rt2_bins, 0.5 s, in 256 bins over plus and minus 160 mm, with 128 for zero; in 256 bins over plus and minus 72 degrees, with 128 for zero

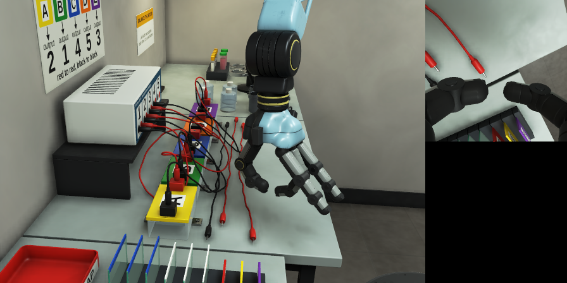R 438 479 108, -8 5 -100, -98 17 9, 15, tips 0 -21 158, 30 125 157, 0 18 160, -30 124 158. Base. Camera 214 1235 550, 39 -83 -39, -90 -44 2

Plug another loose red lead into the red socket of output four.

0 143 136 97 133 122 186 229 128 128 128 128 128 128 128 128 128 128 128 128 128 128 128
